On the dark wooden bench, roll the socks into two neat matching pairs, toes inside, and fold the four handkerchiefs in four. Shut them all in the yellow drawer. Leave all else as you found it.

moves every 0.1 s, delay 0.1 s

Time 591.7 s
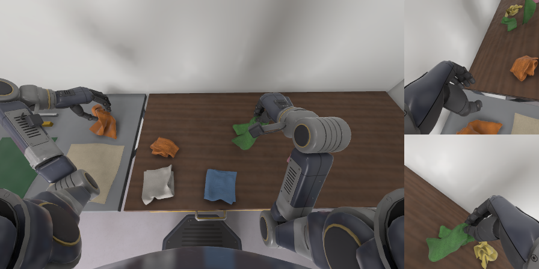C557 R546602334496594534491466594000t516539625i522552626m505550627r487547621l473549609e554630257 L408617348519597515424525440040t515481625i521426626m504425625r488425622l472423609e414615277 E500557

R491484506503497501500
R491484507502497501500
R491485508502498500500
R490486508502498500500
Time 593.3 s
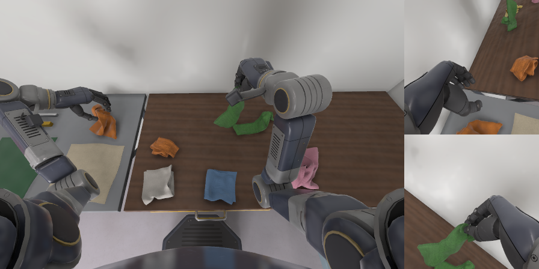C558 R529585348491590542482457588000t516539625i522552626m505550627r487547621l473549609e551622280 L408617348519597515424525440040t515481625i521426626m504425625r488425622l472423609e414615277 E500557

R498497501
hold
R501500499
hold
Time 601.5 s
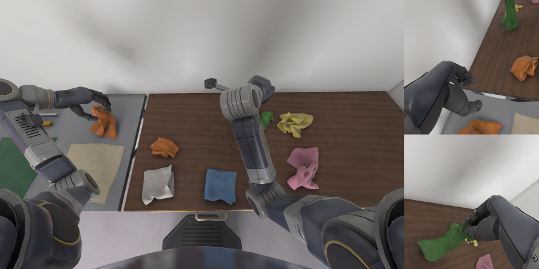C558 R544603351521593530553463576000t516539625i522552626m505550627r487547621l473549609e547625273 L408617348520597515424525440040t515481625i521426626m504425625r488425622l472423609e414615277 E500557

R504506498499501501500
R503506498499501501500
R504506499498501501500
R506506500497501501500
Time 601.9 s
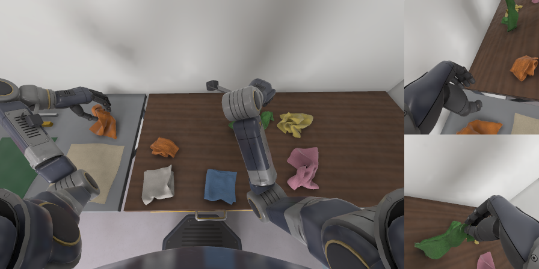C558 R546606351520594528555466576000t516539625i522552626m505550627r487547621l473549609e548626272 L408617348519597515424525440040t515481625i521426626m504425625r488425622l472423609e414615277 E500557

R507506501497501502500
R508506501498501502500
R509506502498501502500
R510506502497502502500
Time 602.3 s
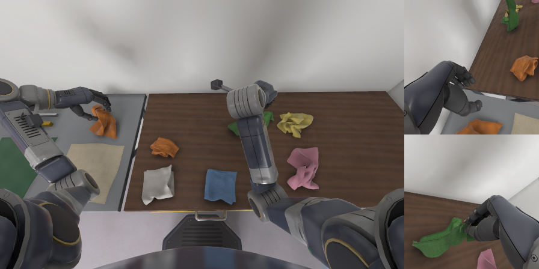C558 R549609352518595524557470577000t516539625i522552626m505550627r487547621l473549609e549626272 L408617348519597515424525440040t515481625i521426626m504425625r488425622l472423609e414615277 E500557

R510506502497502503500
R510506503497501503500
R510507503498501502500
R509507502498501502500
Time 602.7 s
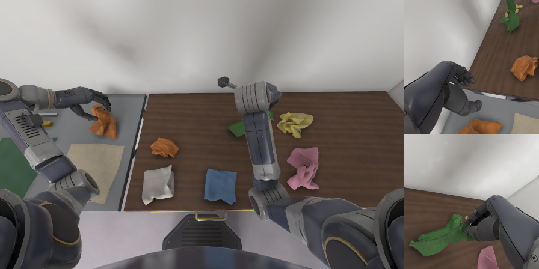C558 R552612353515597519560476577000t516539625i522552626m505550627r487547621l473549609e549625272 L408617348519597515424525440040t515481625i521426626m504425625r488425622l472423609e414615277 E500557

R509507502498500502500
R508506503498500502500
R508506503498501501500
R508506503498501501500
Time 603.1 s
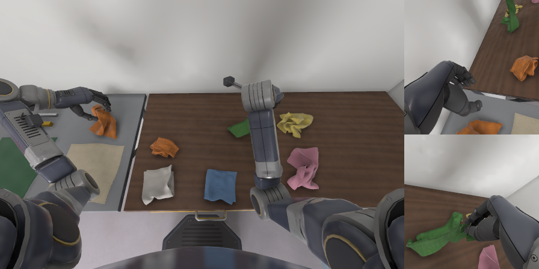C558 R556615355512598516561480577000t516539625i522552626m505550627r487547621l473549609e550625273 L408617348519597515424525440040t515481625i521426626m504425625r488425622l472423609e414615277 E500557

R508506503498500502500
R507505503498500502500
R506505502498500501500
R506505502499500501500
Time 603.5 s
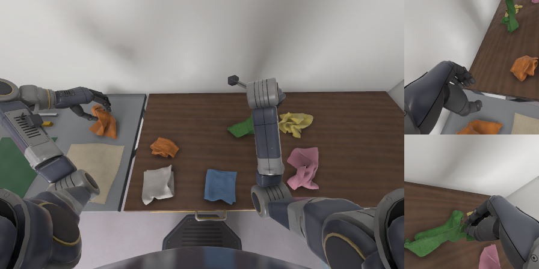C558 R558618356510599512561484577000t516539625i522552626m505550627r487547621l473549609e551625273 L408617348519597515424525440040t515481625i521426626m504425625r488425622l472423609e414615277 E500557

R506504503499501501500
R506504502498501501500
R505504502499500502500
R504503502499500501500
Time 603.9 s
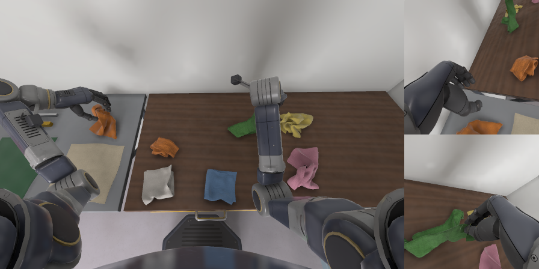C558 R560620358508599510562487577000t516539625i522552626m505550627r487547621l473549609e551625274 L408617348519597515424525440040t515481625i521426626m504425625r488425622l472423609e414615277 E500557

R504503502499500501500
R504503501499500501500
R504503501
R504502501
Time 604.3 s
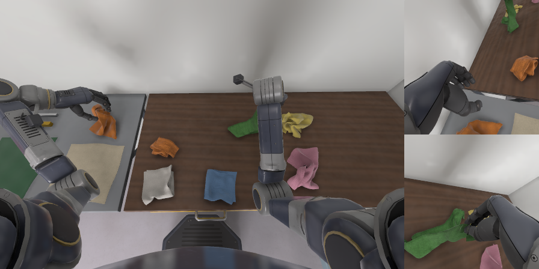C558 R562622359507599509562489577000t516539625i522552626m505550627r487547621l473549609e551625274 L408617348519597515424525440040t515481625i521426626m504425625r488425622l472423609e414615277 E500557

R503502501499500501500
R503502501
hold
hold
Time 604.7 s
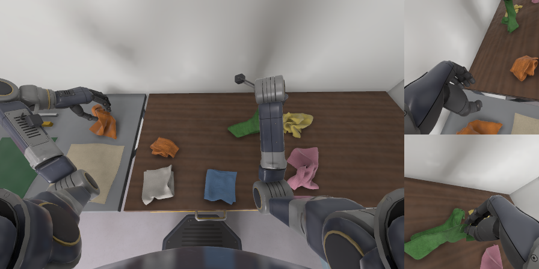C558 R563623359506599508562490578000t516539625i522552626m505550627r487547621l473549609e552624275 L408617348519597515424525440040t515481625i521426626m504425625r488425622l472423609e414615277 E500557

hold
hold
hold
R500499498
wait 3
R502501500
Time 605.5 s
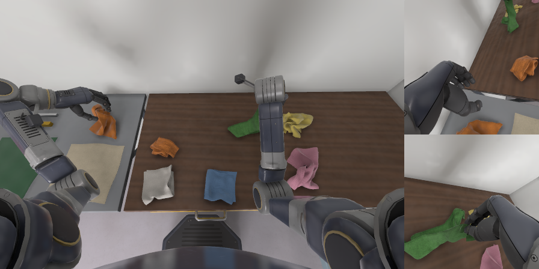C558 R562622359506599508562490578000t516539625i522552626m505550627r487547621l473549609e551624275 L408617348519597515424525440040t515481625i521426626m504425625r488425622l472423609e414615277 E500557

R504502501499501501500
R505503501
R505502501499500501500
R504503501
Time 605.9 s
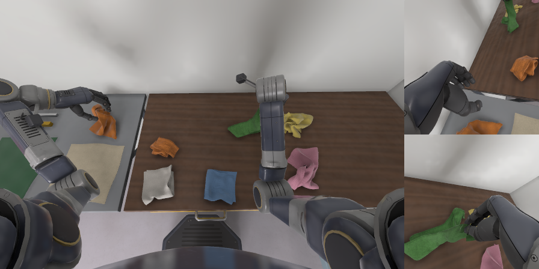C558 R564624360505600506563492577000t516539625i522552626m505550627r487547621l473549609e552624275 L408617348519597515424525440040t515481625i521426626m504425625r488425622l472423609e414615277 E500557

R504503502499500501500
R505503502499500501500
R506502502499500501500
R506503502499500501500
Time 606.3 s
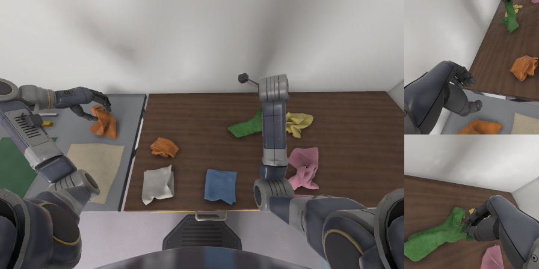C558 R566625361504600504563494578000t516539625i522552626m505550627r487547621l473549609e552624276 L408617348519597515424525440040t515481625i521426626m504425625r488425622l472423609e414615277 E500557

R505504502499500501500
R505504503499500501500
R506504503499500501500
R507505503498500502500
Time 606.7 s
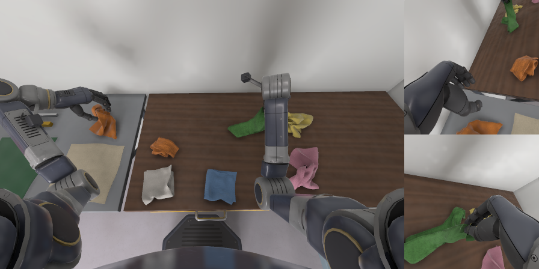C558 R568627363503600503563496578000t516539625i522552626m505550627r487547621l473549609e553623277 L408617348519597515424525440040t515481625i521426626m504425625r488425622l472423609e414615277 E500557

R507506504
R507506504499500501500
R507505504498500502500
R507505505498500502500
